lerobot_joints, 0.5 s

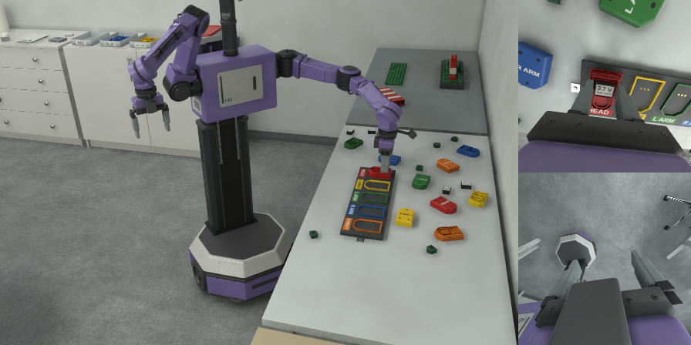R joints 162 -17 -49 111 50 -84 -31, 372 -444 1069, 0 0 -100, 0 -100 0, 94. L joints 83 37 92 52 55 103 28, 648 337 833, 0 0 -100, 71 -71 0, 41. Torso joints 682. Base. Camera 1994 -821 1778, -79 37 -48, 45 89 -5
{"right_j1.pos": 161.8, "right_j2.pos": -16.7, "right_j3.pos": -49.0, "right_j4.pos": 111.2, "right_j5.pos": 50.4, "right_j6.pos": -84.1, "right_j7.pos": -31.2, "right_grip.pos": 100, "left_j1.pos": 83.3, "left_j2.pos": 36.8, "left_j3.pos": 92.3, "left_j4.pos": 52.0, "left_j5.pos": 54.8, "left_j6.pos": 102.7, "left_j7.pos": 28.3, "left_grip.pos": 43, "t1.pos": 682.2, "forward.pos": 0.0, "left.pos": 0.0, "turn_left.pos": 0.0}

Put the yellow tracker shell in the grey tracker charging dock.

{"right_j1.pos": 161.8, "right_j2.pos": -16.7, "right_j3.pos": -49.1, "right_j4.pos": 111.2, "right_j5.pos": 50.3, "right_j6.pos": -84.1, "right_j7.pos": -31.3, "right_grip.pos": 100, "left_j1.pos": 86.6, "left_j2.pos": 37.4, "left_j3.pos": 91.4, "left_j4.pos": 53.1, "left_j5.pos": 54.6, "left_j6.pos": 106.1, "left_j7.pos": 27.2, "left_grip.pos": 46, "t1.pos": 682.3, "forward.pos": 0.0, "left.pos": 0.0, "turn_left.pos": 0.0}
